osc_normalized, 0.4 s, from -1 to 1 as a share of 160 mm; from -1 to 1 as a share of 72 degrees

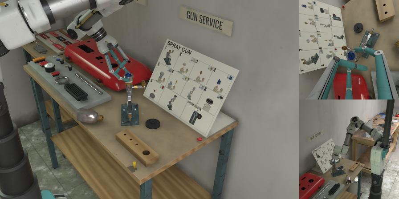R 546 -102 179, 41 -38 -83, -58 60 -56, 59, tips 0 53 154, 24 13 199, -24 13 199. Base. Camera -129 -1076 814, 53 65 -54, 78 -63 0

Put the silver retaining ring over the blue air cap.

[0.000, 0.000, 0.000, 0.000, 0.000, 0.000, 0.11, 0.000, 0.000, 0.000, 0.175, 0.063, 0.021, -0.174, 0.051, 0.017, 0.000, 0.000, 0.000]
